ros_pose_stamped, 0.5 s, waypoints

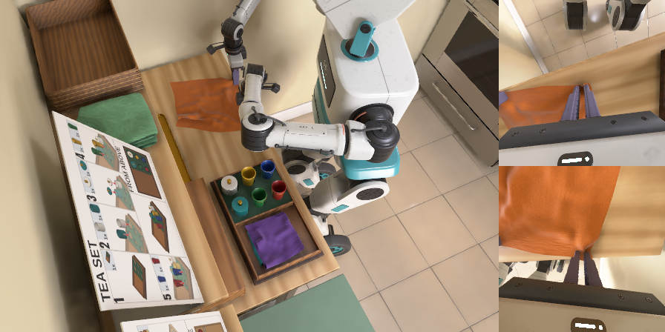R 388 -308 14, -4 -1 -100, 14 -99 0, 11. L 366 -99 14, 11 1 -99, -16 99 -1, 12. Base. Camera 437 776 1230, -6 -49 -87, -100 7 3
right_pose: {position: {x: 0.3879, y: -0.3079, z: 0.0136}, orientation: {x: 0.997, y: 0.072, z: -0.021, w: 0.001}}
right_gripper: {position: 0.0114}
left_pose: {position: {x: 0.3662, y: -0.0989, z: 0.0144}, orientation: {x: -0.079, y: 0.995, z: 0.001, w: 0.054}}
left_gripper: {position: 0.0119}
base: {forward: 0.0000, left: 0.0000, turn_left: 0.000}

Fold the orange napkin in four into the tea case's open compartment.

right_pose: {position: {x: 0.3872, y: -0.3091, z: 0.0096}, orientation: {x: 0.997, y: 0.072, z: -0.025, w: 0.004}}
right_gripper: {position: 0.0084}
left_pose: {position: {x: 0.3664, y: -0.0974, z: 0.0114}, orientation: {x: -0.079, y: 0.996, z: 0.004, w: 0.051}}
left_gripper: {position: 0.0089}
base: {forward: 0.0000, left: 0.0001, turn_left: 0.000}
